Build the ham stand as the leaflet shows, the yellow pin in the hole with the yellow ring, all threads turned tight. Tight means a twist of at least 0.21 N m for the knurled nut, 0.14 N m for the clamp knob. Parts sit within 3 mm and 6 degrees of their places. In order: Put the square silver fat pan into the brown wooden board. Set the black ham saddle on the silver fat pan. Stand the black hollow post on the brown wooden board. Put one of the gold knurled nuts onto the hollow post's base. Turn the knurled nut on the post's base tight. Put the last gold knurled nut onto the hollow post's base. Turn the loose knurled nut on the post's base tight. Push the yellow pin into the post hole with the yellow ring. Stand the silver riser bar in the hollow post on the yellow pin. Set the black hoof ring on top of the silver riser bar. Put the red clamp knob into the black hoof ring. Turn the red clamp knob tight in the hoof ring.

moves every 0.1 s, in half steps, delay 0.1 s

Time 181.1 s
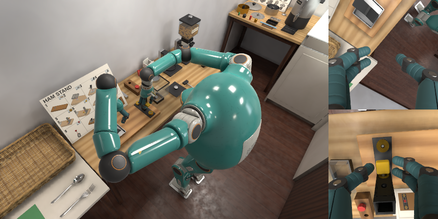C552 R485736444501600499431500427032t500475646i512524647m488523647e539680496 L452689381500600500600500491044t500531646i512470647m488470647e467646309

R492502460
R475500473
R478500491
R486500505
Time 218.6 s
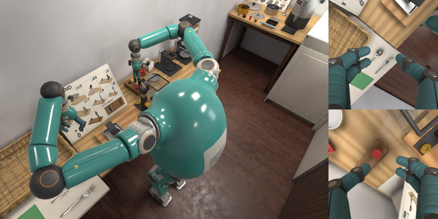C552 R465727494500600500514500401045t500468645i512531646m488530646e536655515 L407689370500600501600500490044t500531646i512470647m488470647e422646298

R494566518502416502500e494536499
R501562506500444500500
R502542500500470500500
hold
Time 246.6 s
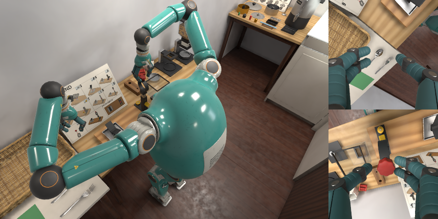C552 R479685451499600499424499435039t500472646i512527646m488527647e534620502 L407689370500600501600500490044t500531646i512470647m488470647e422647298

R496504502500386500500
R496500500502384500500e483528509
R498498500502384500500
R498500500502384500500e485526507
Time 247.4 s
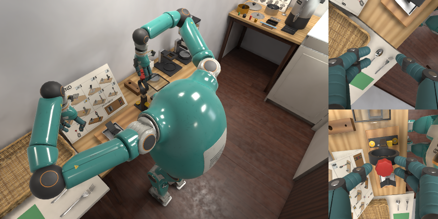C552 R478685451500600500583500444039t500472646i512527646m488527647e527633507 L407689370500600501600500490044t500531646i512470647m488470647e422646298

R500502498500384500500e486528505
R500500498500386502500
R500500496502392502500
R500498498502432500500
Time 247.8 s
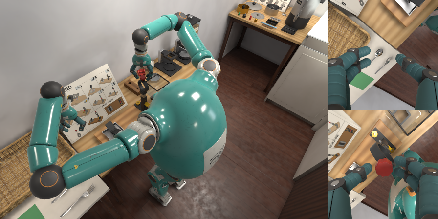C552 R478686451500600500599500516039t500472646i512527646m488527647e525638508 L407689370500600500600500490044t500531646i512470647m488470647e422647298

R500500498500476500500
R500500500500496500500
hold
hold
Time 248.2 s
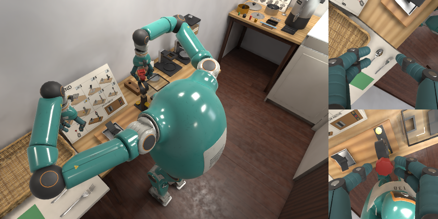C552 R478685451500600501589500545039t500472646i512527646m488527647e524641508 L407689370500600500600500490044t500531646i512470647m488470647e422647298

Rt500504500i500496500m500495500
R498500500t500505500i500495500
Rt500505500m500495500
R498500500500502500500t500505500i500495500m500494500
Rt500505500i500495500m500495500
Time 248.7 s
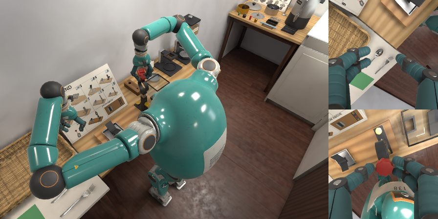C552 R478685451500600501589500545030t500476645i512523646m488523647e524641508 L407689370500600500600500490044t500531646i512470647m488470647e422647298

R500500500500502500500t500502500i500495500m500499500
Rt500499500i500499500
R500500500500508500500t500509497i500495498m500492497
R500500502500548500500t500517493i500490496m500486495e508482499
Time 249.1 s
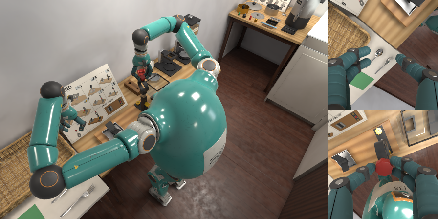C552 R478685451500600501590500544026t500478646i512520647m488521647e524641508 L407689370500600500600500490044t500531646i512470647m488470647e422647298

R500500502498590500500
R500500502498608500500t500515494i500490497
R500500502500614500500e514470495
R500498504500616500500
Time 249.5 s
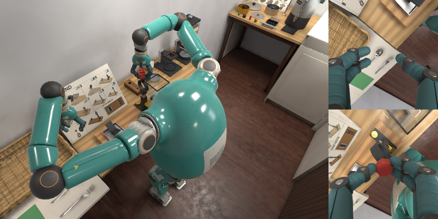C552 R478686451500600500600500490023t500480645i512519646m488520646e526637507 L407689370500600500600500490044t500531646i512470647m488470647e422647298

R502498504498616500500e517470493
R502500502498616500500
R502500502500616500500e515468491
R502500500500616500500
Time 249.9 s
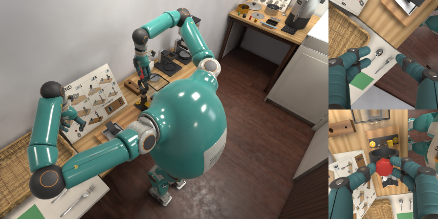C552 R478686451500600500557500418023t500480645i512519646m488520646e529630506 L407689370500600500600500490044t500531646i512470647m488470647e422646298

R502500500498616500500
R504500500498616500500e515472491
R504500500500616500500
R502500498500616498500e513464485
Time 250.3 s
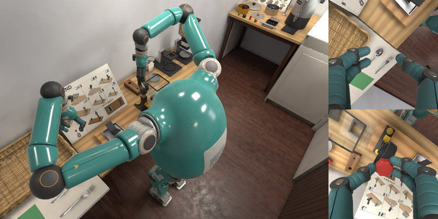C552 R479686452500600499464499407023t500480645i512519646m488520646e533623504 L407689370500600500600500490044t500531646i512470647m488470647e422646298

R502498498498616498500
R502498498498616500500
R502500498500616500500e510470483
R500500498500616500500
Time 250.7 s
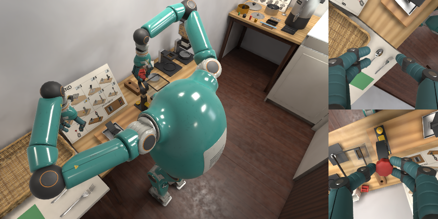C552 R479686451500600499406499467023t500480645i512519646m488520646e535616500 L407689370500600500600500490044t500531646i512470647m488470647e422647298

R500500496500616500500e508466479
R500500498500616500500
R500500498498614500500e508468475
R498500498498616500500
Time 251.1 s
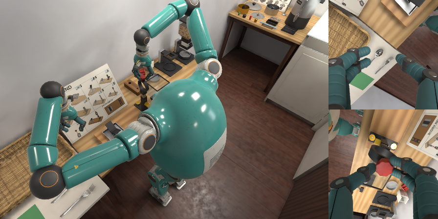C552 R479686451499600500409499541023t500480645i512519646m488520646e536611497 L407689370500600501600500490044t500531646i512470647m488470647e422646298

R498500498498616500500e505466468
R498500498500614500500
R498500498500616500500
R496500500498616500500e501468462
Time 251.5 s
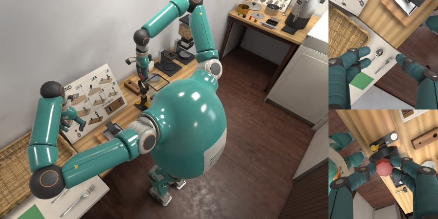C552 R479686450499600500472499596023t500480645i512519646m488520646e538603490 L407689370500600501600500490044t500531646i512470647m488470647e422646298

R496500500498608500500
R498500500500568500500
hold
hold
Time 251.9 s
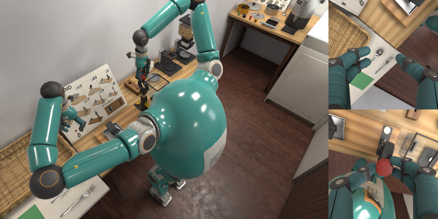C552 R478686450499600501543500590023t500480645i512519646m488520646e538597484 L407689370500600500600500490044t500531646i512470647m488470647e422646298

hold
Rt500507498i500495498m500493498
Rt500499500i500499500m500499500
Rt500499500i500501500m500502500
R500500500500490500500t500498500i500503500m500503500
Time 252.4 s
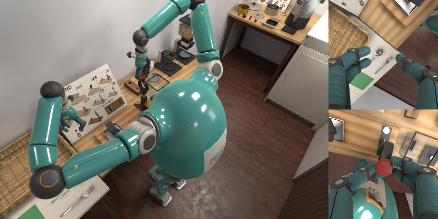C552 R478686450499600501544500590024t500479645i512519646m488520647e538597483 L407689370500600500600500490044t500531646i512470647m488470647e422646298

R502500500500452500500t500497500i500504500m500504500
R502500500500412500500t500494500i500507500m500506500e497524528
R502500500500392500500
R504500500500388500500m500503500
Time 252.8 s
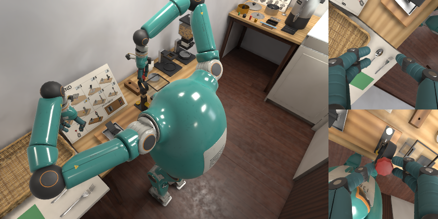C552 R478686450499600500511500599033t500475645i512524646m488525647e538600487 L407689370500600500600500490044t500531646i512470647m488470647e422647298

R504500502500386500500e499530532
R502500502502386500500
R502500500502386500500
R502500502500386500500e491534527
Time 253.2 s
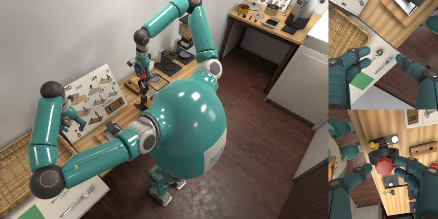C552 R479686450499600500432499574039t500472645i512527646m488528647e537607494 L407689370500600501600500490044t500531646i512470647m488470647e422647298

R500500504500388500500
R500500504500388500500e494530522
R500500502500386500500
R500500502502384500500e494528520
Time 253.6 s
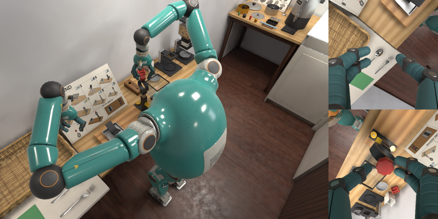C552 R479686451500600499400500498039t500472645i512528646m488528647e535615499 L407689370500600500600500490044t500531646i512470647m488470647e422646298

R500502502502386500500
R498500502500388500500e491528515
R496500502500386500500
R496500502502386500500
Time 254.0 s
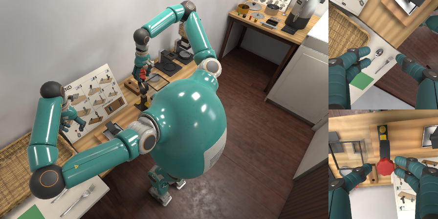C552 R479686452500600499445499417039t500472645i512528646m488528647e533623504 L407689370500600500600500490044t500531646i512470647m488470647e422646298

R498500500502386500500e487524509
R498500500500386500500
R498500500500386500500
R498500500502386500500e487526507
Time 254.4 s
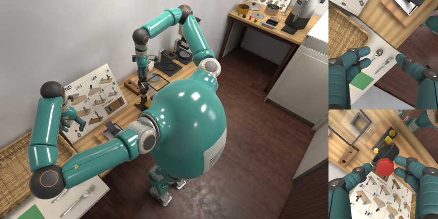C552 R478686452501600500527500404039t500472645i512528646m488528647e529629506 L407689370500600500600500490044t500531646i512470647m488470647e422647298

R498500498502388500500
R496500496500386500500
R498502498500386500500e486528505
R498500498500386502500
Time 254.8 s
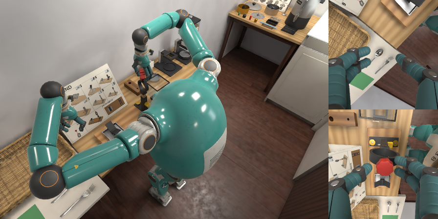C552 R478686451501600500585500448039t500472645i512528646m488528647e527634507 L407689370500600500600500490044t500531646i512470647m488470647e422646298

R500500498502386500500e489524505
R502500498502394500500
R500500498500434500500
R500500498500476500500
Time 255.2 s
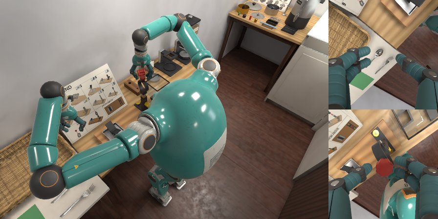C552 R478685451500600501596500528039t500472645i512528646m488528647e524639507 L407689370500600500600500490044t500531646i512470647m488470647e422647298

R500500500
hold
Rt500504500i500496500m500495500
Rt500505500
